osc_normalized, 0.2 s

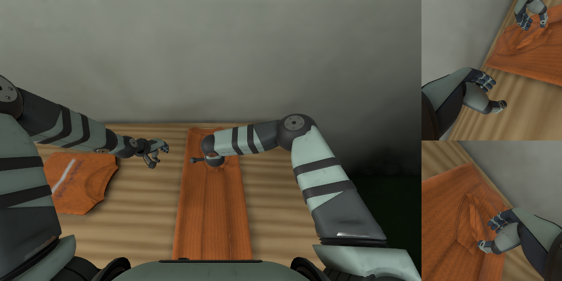R 507 -22 60, -1 -1 -100, 98 -20 -1, 37, tips 13 14 104, 18 64 105, 3 64 105, -11 65 102. L 491 210 120, -1 -1 -100, -91 42 0, 40, tips 13 -13 104, 18 -66 105, 3 -66 105, -10 -66 102. Base. Head 0 52. Camera 130 2 688, 61 0 -79, 0 -100 0

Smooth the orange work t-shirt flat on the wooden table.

[-0.004, 0.021, -0.092, 0.000, 0.000, 0.000, 0.07, 0.000, 0.000, 0.000, 0.000, 0.000, 0.000, 0.000, 0.000, 0.000, 0.000, 0.000, 0.000, 0.000, 0.000, 0.000, 0.000, 0.000, 0.000, -0.01, 0.000, 0.000, 0.000, 0.000, 0.000, 0.000, 0.000, 0.000, 0.000, 0.000, 0.000, 0.000, 0.000, 0.000, 0.000, 0.000, 0.000]
